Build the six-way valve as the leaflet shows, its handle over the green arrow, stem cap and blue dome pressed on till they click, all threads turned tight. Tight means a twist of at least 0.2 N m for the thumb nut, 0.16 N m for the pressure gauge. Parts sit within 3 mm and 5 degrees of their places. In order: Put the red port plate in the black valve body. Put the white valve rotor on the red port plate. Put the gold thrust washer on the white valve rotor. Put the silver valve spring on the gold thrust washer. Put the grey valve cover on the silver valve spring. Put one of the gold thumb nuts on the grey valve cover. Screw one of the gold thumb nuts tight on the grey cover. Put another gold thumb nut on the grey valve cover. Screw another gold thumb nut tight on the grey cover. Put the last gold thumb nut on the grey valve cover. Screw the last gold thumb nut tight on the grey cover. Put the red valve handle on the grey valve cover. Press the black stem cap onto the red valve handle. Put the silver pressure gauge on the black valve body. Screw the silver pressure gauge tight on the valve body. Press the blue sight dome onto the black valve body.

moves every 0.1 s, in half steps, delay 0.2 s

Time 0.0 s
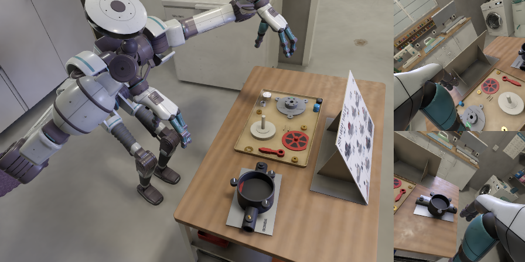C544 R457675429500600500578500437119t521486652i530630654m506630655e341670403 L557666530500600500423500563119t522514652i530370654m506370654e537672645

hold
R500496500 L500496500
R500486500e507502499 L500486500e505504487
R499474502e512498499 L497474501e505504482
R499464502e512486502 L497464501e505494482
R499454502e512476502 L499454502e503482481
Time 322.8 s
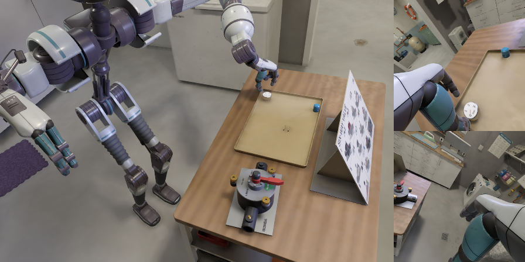C544 R399627370500600500578500437119t521486652i530630654m506630655e277627393 L557730553500600501414500449035t522480653i521404655m509446593e511638645

L502510496500506500500
L504520493500510500500
L505534491498512499500
L505540491498512499500
L503536495
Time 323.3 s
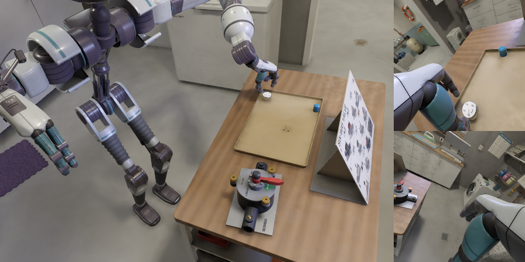C544 R399627370500600500578500437119t521486652i530630654m506630655e277627393 L557732552500600501412500452035t522480653i521404655m509446593e512638645

L501526498
L500518500
L500514500
L500508500
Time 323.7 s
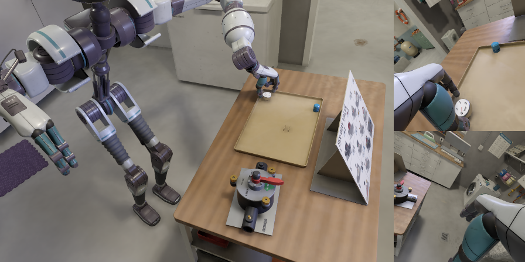C544 R399627370500600500578500437119t521486652i530630654m506630655e277627393 L558739551500600500410500457035t522480653i521404655m509446593e513640644

hold
hold
hold
Lt499496500i500504500
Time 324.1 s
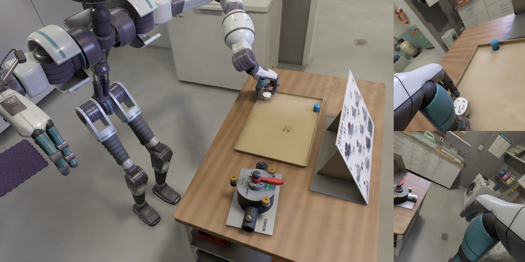C544 R399627370500600500578500437119t521486652i530630654m506630655e277627393 L558741551500600500410500457035t522480653i521404655m509446593e513640643

Lt499495500i500505500
Lt500495500
Lt500496500i500505500
Lt500496500i500505500
Lt500496500i501505500
Lt500501500i501505500
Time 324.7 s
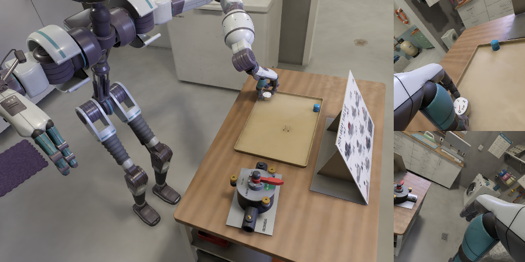C544 R399627370500600500578500437119t521486652i530630654m506630655e277627393 L558741551500600500410500457027t521475653i522409655m509446593e513640643

Lt500497499i500503499
Lt501491498i501508498m500500497
Lt501485497i501511497m500501496
Li501512498
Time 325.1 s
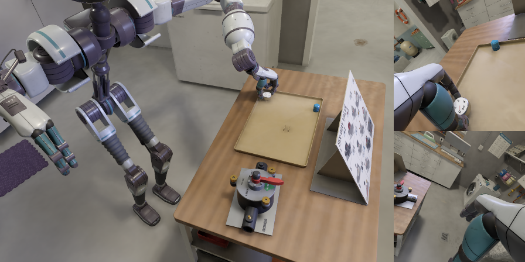C544 R399627370500600500578500437119t521486652i530630654m506630655e277627393 L558741551500600500410500457025t521475654i523413655m509446593e513640643

Li502512498m500500496
Lm500500496
Lm500500496
Lm500500496
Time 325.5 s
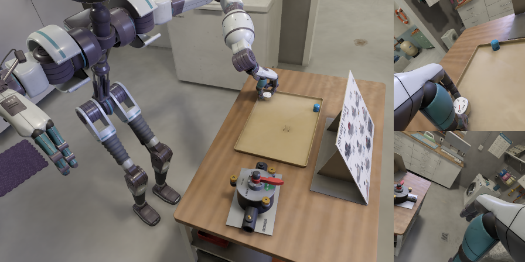C544 R399627370500600500578500437119t521486652i530630654m506630655e277627393 L558741551500600500410500457022t521472653i522413654m509446589e513640643

L499492497
L499480497m500500496e499492502
L497468485e505488496
L490466463t502488498m500499497
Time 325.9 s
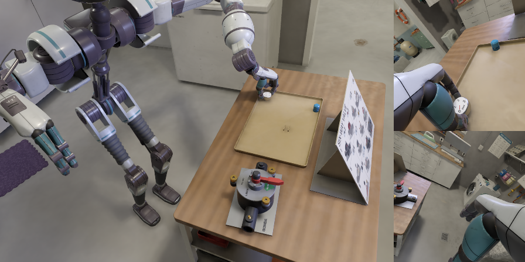C544 R399627370500600500578500437119t521486652i530630654m506630655e277627393 L558741551500600500410500457022t521472653i523413655m509446584e513640643

L483468437
L478472416500502500500
L478470400m500499498e554498418
L476470395502502501500e558494406
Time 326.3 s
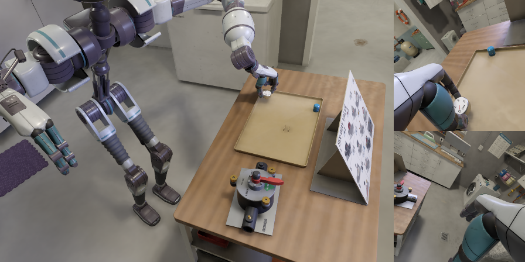C544 R399626371500600500578500437119t521486652i530630654m506630655e277626393 L556735546500600500410500457023t521472653i523413655m509445580e516639639

L474468394502502501500e555492398
L472470393
L472468393500502500500
L472470393
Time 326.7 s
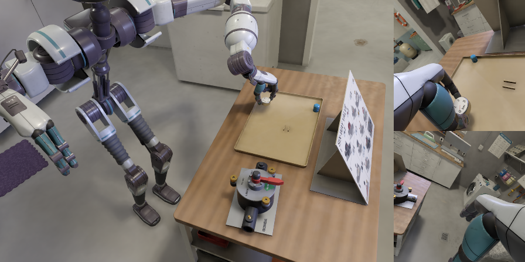C544 R399627370500600500578500437119t521486652i530630654m506630655e277627393 L552729526500600500409500458023t522472653i523414655m509444578e528638621

L474470394e534492391
L472470393499502502500e528488386
L475468392e523488388
L472470393500502500500e517496389
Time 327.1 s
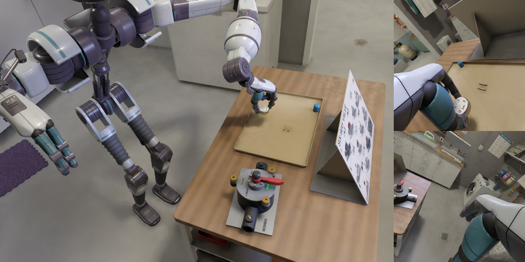C544 R399627370500600500578500437119t521486652i530630654m506630655e277627393 L546722501500600500409500459023t522472653i523414655m509444578e536638600

L474468394500502500500e512494391
L474468394e506490393
L474468394500502500500e502490393
L472470393e497472390
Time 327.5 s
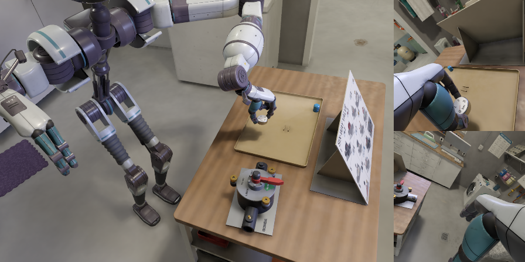C544 R399627370500600500578500437119t521486652i530630654m506630655e277627393 L541715479500600500408500460023t522472653i523414655m509444578e540636577

L472470393498502499500e490456389
L473466391498502499500e482440387
L471470395e477446389
L474466394498502499500e473462396
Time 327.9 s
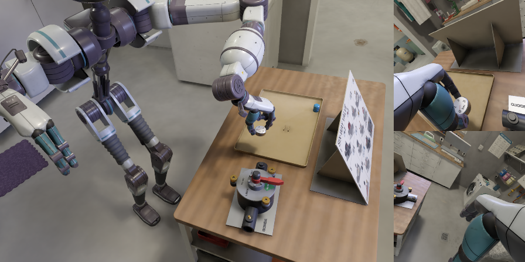C544 R399626370500600500578500437119t521486652i530630654m506630655e277626393 L536709457500600500408500461023t522472653i523414655m509444578e540631554

L474468394e470482401
L474468394498504499500e467492404
L472470393e465506407
L472472393
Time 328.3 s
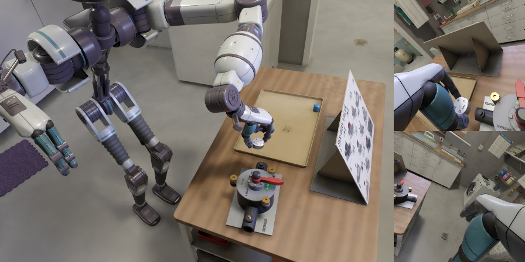C544 R399627370500600500578500437119t521486652i530630654m506630655e277626393 L531702435500600499408500462023t522472653i523414655m509444578e535623532

L472480393
L474490394498502499500
L474504403e449506412
L479516419
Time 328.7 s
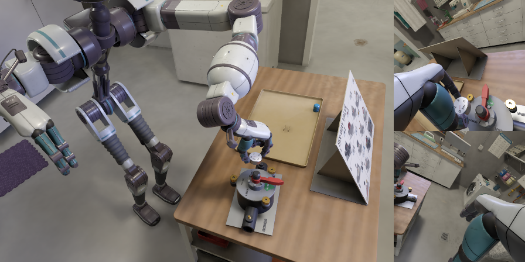C544 R399627370500600500578500437119t521486652i530630654m506630655e277626393 L526697415500600500407500463023t522472653i523414655m509444578e527624512

L482534430498502499500
L485552434
L486566436
L487568439e453540444
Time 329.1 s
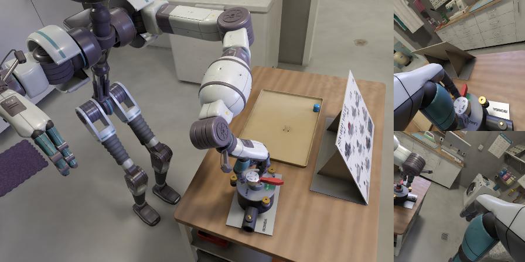C544 R399627370500600500578500437119t521486652i530630654m506630655e277627393 L521700395499600500407499464023t522472653i523414655m509444578e517627496

L487558448
L490540463
L495522479e483528484
L501508494e496520498
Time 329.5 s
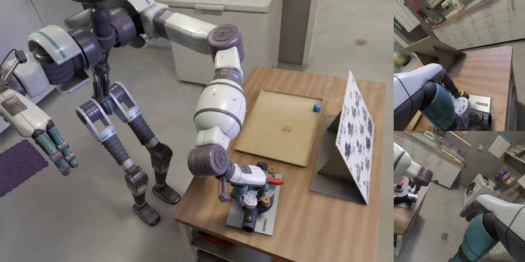C544 R399627370500600500578500437119t521486652i530630654m506630655e277627393 L518713382499600500407499464023t522472653i523414655m509444578e508635484

L502504501498502499500
hold
L500500500
L498506499501500498500
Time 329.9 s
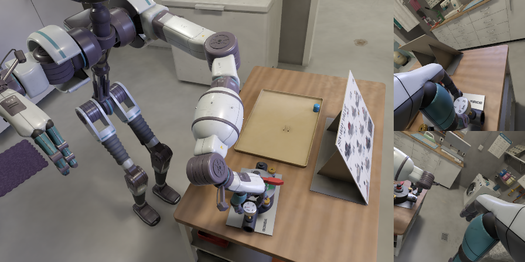C544 R399627370500600500578500437119t521486652i530630654m506630655e277627393 L517716379500600500407499464023t522472653i523414655m509444578e505639482

L498516499504500497500
L498528499505500496500e487534491
L498532499e490550497
L500532500e494550499
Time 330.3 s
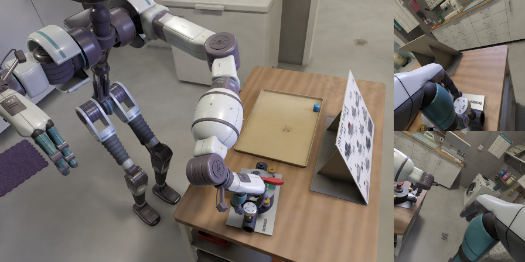C544 R399627370500600500578500437119t521486652i530630654m506630655e277627393 L517717379501600500406501465023t522472653i523414655m509444578e505640481

L500522500e498536504
L500516500e497524501
L499512502
L500510500
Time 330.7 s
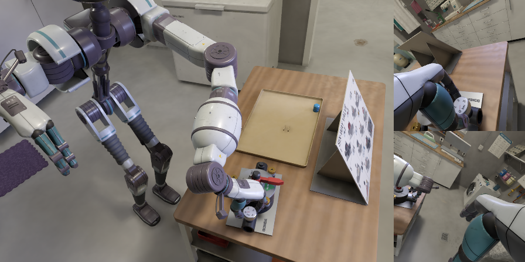C544 R399627370500600500578500437119t521486652i530630654m506630655e277626393 L517723379502600502406502465023t522472653i523414655m509444578e503649481

hold
hold
hold
L503504499499502502500
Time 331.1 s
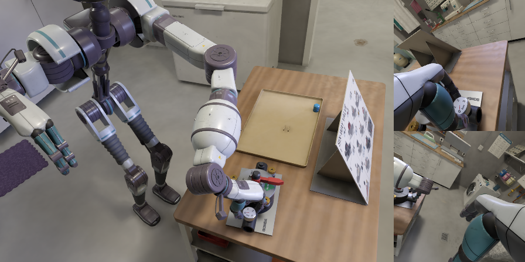C544 R399626371500600500578500437119t521486652i530630654m506630655e277626393 L517724380502600501406502465023t521472653i523413655m509444578e503651481

L503502499498506504500
L503502499498518504500
L501502498499536502500
L501502498500564500500e551482549
L501502498499586502500
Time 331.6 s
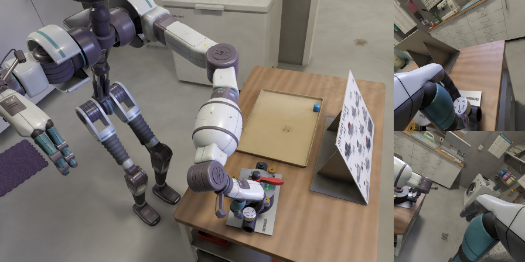C544 R399627370500600500578500437119t521486652i530630654m506630655e277626393 L517724380501600501405501470023t521472653i522414655m509444578e505650483

L501502498499600502500e572474583
L500502500499604502500
L500502500498604504500e561482586
L500502500498602504500
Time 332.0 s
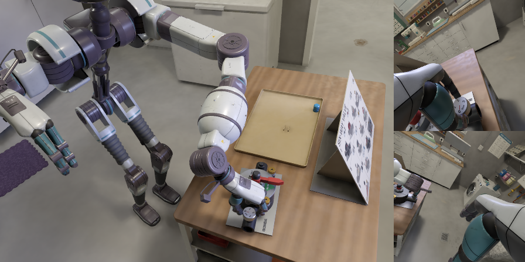C544 R399627370500600500578500437119t521486652i530630654m506630655e277626393 L517724379501600501403501523023t521472653i522414655m509444578e517646496

L497502501498594504500e541490569
L497502501498588504500e529480549
L497502501497578505500
L497502501498568504500e512494524
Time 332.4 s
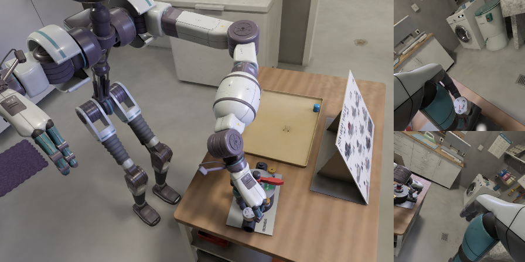C544 R399627370500600500578500437119t521486652i530630654m506630655e277626393 L518724379502600501441500581023t522472653i523413655m509444578e526643510

L497502501498562504500
L497502501498560504500
L497502501500558504500
L497500501501558503500
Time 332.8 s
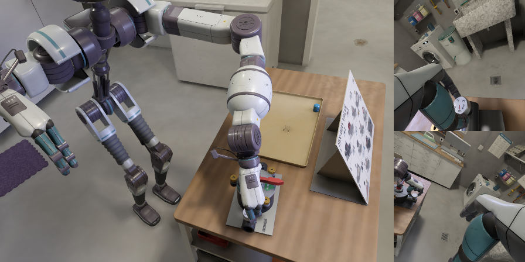C544 R399627370500600500578500437119t521486652i530630654m506630655e277626393 L518724379502600500482500598023t522472653i522413655m509444578e529641515

L497500501499558502500
L497500501499560502500e478578482
L497498501502566501500e460596464
L499500502502574501500
